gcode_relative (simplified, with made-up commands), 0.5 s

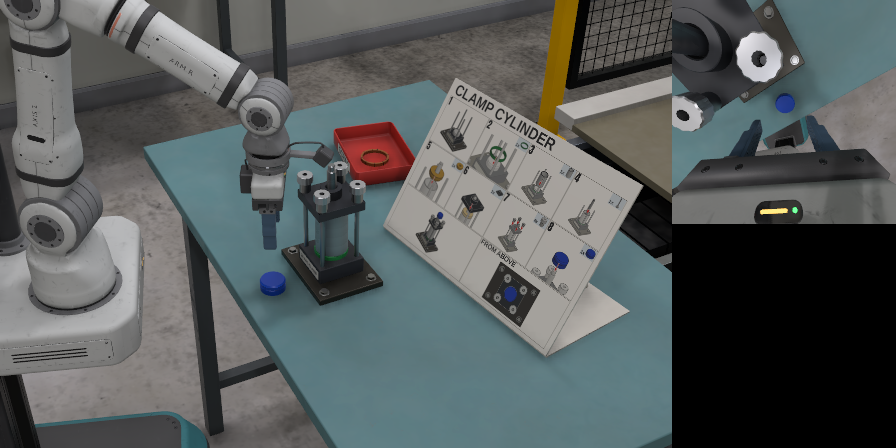R 410 -129 124, 0 1 -100, -15 -99 -1, 64. Camera 336 -1386 1027, 12 81 -58, 99 -14 0

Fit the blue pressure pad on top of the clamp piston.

G91 G1 X-2.3 Y-0.7 Z-60.3 A-0.2 B0.0 C21.4 S64.2
